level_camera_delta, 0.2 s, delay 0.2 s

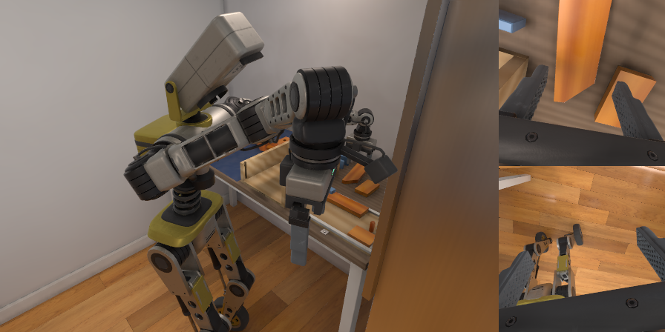R 80 321 360, 0 100 0, -40 0 -92, 110. L 440 670 1151, 0 100 -1, 73 0 -68, 69. Base. Camera 748, -2 50 87, 100 4 0

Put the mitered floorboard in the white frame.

L507528512501489499500 B500500500
